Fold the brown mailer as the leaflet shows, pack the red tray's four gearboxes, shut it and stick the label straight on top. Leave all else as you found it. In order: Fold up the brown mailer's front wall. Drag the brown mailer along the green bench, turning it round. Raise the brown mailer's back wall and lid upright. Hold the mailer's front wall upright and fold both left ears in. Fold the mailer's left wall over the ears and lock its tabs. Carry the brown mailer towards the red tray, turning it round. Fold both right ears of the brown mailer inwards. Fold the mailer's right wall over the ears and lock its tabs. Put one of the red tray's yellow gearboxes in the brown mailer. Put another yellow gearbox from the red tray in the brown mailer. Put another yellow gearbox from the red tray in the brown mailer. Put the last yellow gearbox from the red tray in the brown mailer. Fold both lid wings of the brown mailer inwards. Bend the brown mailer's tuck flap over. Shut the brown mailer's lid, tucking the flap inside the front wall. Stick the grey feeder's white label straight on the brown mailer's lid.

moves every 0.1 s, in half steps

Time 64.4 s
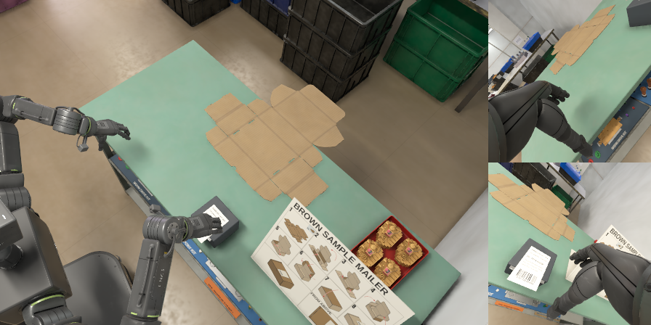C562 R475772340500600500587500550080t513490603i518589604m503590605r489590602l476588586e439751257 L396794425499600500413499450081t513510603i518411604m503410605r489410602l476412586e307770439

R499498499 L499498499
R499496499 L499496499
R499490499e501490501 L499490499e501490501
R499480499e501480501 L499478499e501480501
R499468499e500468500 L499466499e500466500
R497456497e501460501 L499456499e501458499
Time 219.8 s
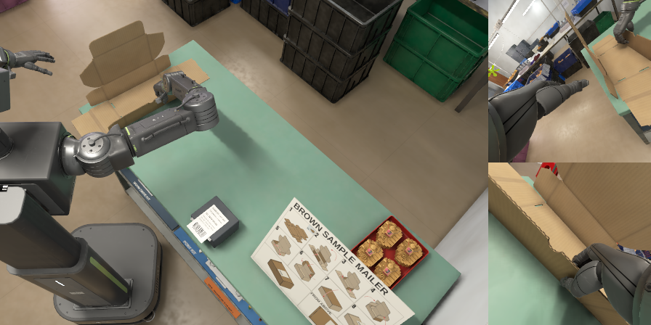C562 R429816488504600497431505572000t514533603i518542603m507543603r490540600l477543592e475736417 L326774482504600504444506418039t565441581i520393594m504385597r486384588l468398574e247720424

Lt449569523m500525508r503525514l508512511
Lt459543509i499507504r502515507l505507506
Lt475520499i499507503r501509504l503503503
Lt491509497l502503502
R502526495 L504508494501498502500t495504498r500503501
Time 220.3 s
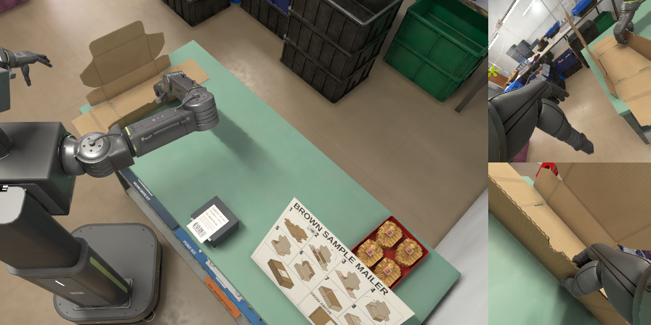C562 R429816488504600497431505572000t514533603i518542603m507543603r490540600l477543592e475736417 L326774482504600505444506418081t515509604i518410604m504410605r489409602l476411585e247720424

R502532495 L511538473500496506500
R502536495 L520570450501490508500
R502538495 L533590437506484504500
L542590440512478498500
L547578449516474490500
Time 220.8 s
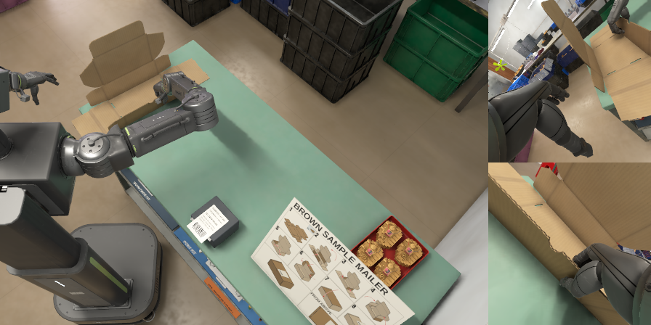C562 R429817488504600497431505573000t514532603i518541602m507542603r490540600l477543592e474736417 L331789471501600509453509412081t513510603i518411604m504410605r489410602l477412585e249728426

R504534494495498498500 L544560463516474486500
L530536478512482487500
hold
L506504500501498497500
hold
hold
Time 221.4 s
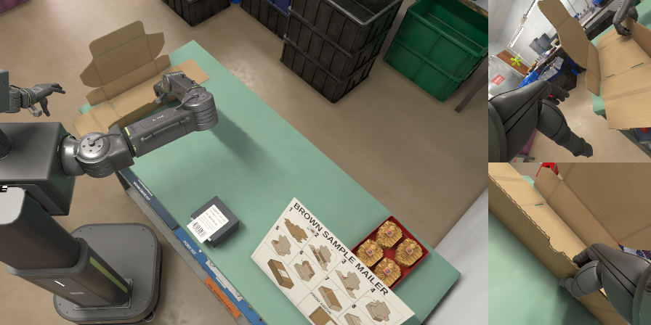C562 R429817488504600497431505572000t514532603i518541602m507542603r490540599l477543592e474736418 L336795467507598516463518409081t513510603i518411604m504410605r489410602l477412585e252738429

hold
L501502504
hold
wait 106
R504530494 L533516526e536504529
R504528494 L565532551e566514553
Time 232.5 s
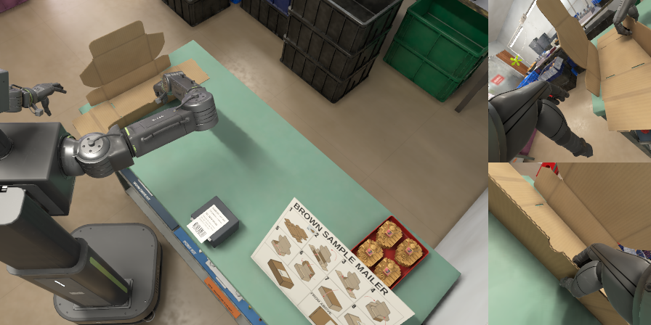C562 R429817488504600497431505572000t514532603i518542602m507543603r490540600l477543592e474736418 L338797469506598516463517409081t513510603i518411604m504410605r489410602l477412585e253738429

L588548566e591526565
L588560566
L575578554
L557590541
L533570516
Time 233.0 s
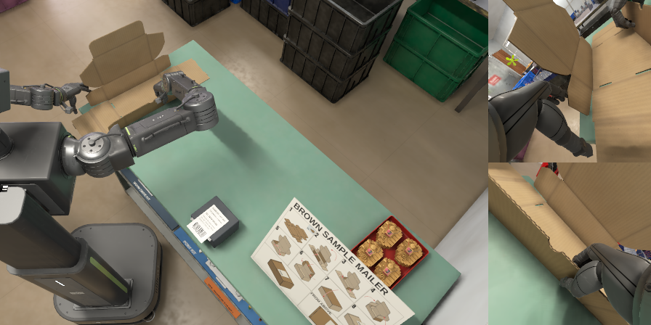C562 R429817488504600496431505572000t514532603i518542602m507543603r490540600l477543592e474736418 L353810480506599516462517409081t513510603i518411604m504410605r489410602l477412585e271747440

L515538495
L509512467e504512499
L516504450e506510500
L533502439e521514505
L555502440500498500500e545522512
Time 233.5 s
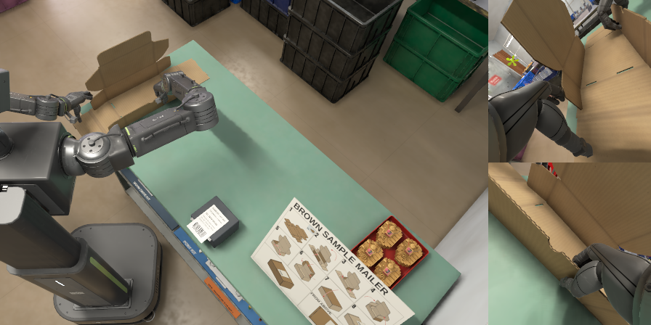C562 R429817488504600496431506572000t514532603i518542602m507543603r490540600l477543592e474736417 L358814472506598516463518409081t513510603i517410604m504410605r489410602l477412585e274751440

L581502458500490500500i501501500e577530519
L601502480500480500500e608534523
L611502513498472501500i503499500e629532521
L611504536498466501500i506498500e635524515
Rt506538474i499485492m498493497 L599506556498462501500i510499501m502501501e633498514
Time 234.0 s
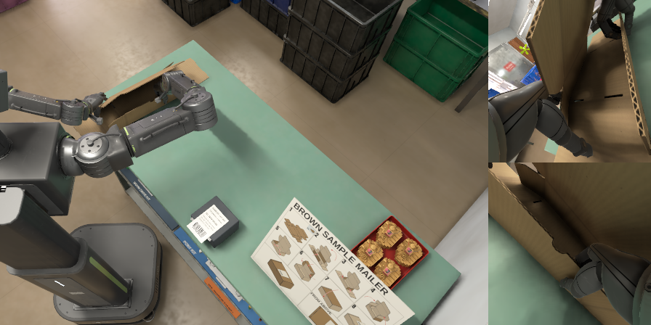C562 R429817488505600496431506572000t513531603i517540602m506541603r490540600l477543592e474736418 L376814473503598518483518403081t513510603i511410603m501408604r489410602l477412585e294757444

L585508565498464501500i511501501m502503501e623480511
L549502565499470503500i507502501m501502500
L524500553498482501500i507503502
L509500535i505502501m501500500e516506496
L505500519500496500500i503503500
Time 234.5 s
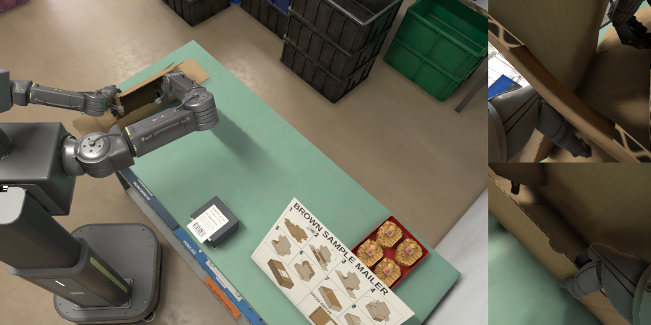C562 R429817488505600496431506572000t513532603i517541602m505541603r490540600l477543592e474736418 L384815483501598518499518402081t511510603i521411604m503411605r489410602l477412585e311756445

Li502504500
L506496500499500503500t502500500i501506502
L502474487499506503500t503499500i500506502e494460513
L494448470497514503500t503498501i499508503e480428522
L483438459497520503500i499510503e468412524
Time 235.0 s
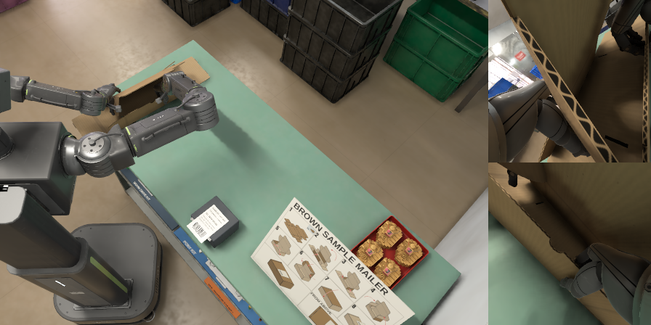C562 R429817488504600496431506572000t513532603i517541602m505542603r490540599l477543592e474736418 L384809480502598519494519402081t513509603i521415606m503410605r489410602l477412585e309752447

L474442456497522503500t502497501i499509502e460416519
L470448460499522503500i499504501e462414514
L472450459498520501500t500500501i499502500e469412509
Re496508506 L495448446498520501500t498503500i499500500e498402505
L522446430500522500500t498504499i498500500e532398499
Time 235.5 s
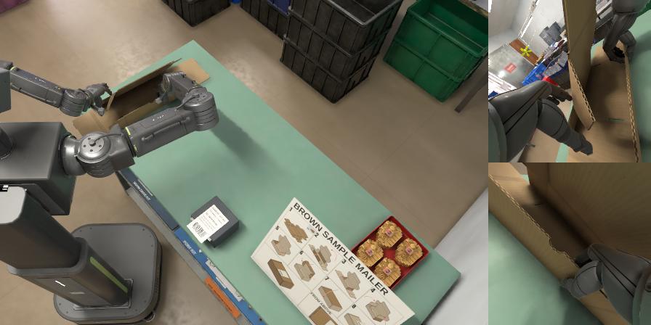C562 R430817488504600496431506572000t513532603i517541602m505542603r490540599l477543592e474736418 L380798470504598518479519404081t513509604i519421607m503410605r489410602l477412585e303733450

L536464412504522501500i498499500e552418496
L538488399504522501500i498499500e552470496
L533512392504522499500i499498499e557496494
L531526391503522497500i500497498e576488487
L528542396504522499500i502496498e599476479
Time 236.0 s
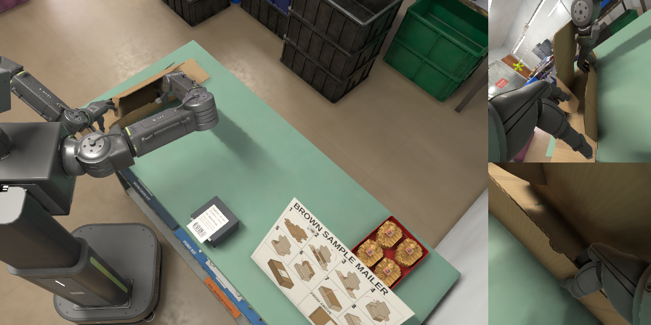C562 R430817488504600496431506572000t513532603i517541602m505542603r490540599l477543592e474736418 L388797448509597522464524410081t513511603i515418605m503410605r489410602l477412585e315724449

L525554406506522498500i502496499e604478475
L517576434506522498500i502498500e575520484
L505590466504520499500i501497500e530568495
Re497512503 L477578500502514499500i500497500e469582513
L453550523e426566520
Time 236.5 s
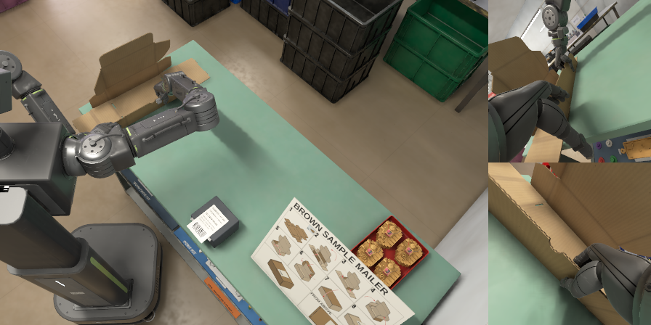C562 R430817488504600496431506572000t514532603i517541602m505542603r490540599l477543592e474736418 L389812438513596524452527417081t513511603i518411604m503411605r489410602l477412585e327730446

L446522549i500499500e397544522
L454508568e393536515
L480502580500490500500l500501501e422536507
L505502579500478500500l500503502e464536500
L529502568500468500500l499501501e509538495
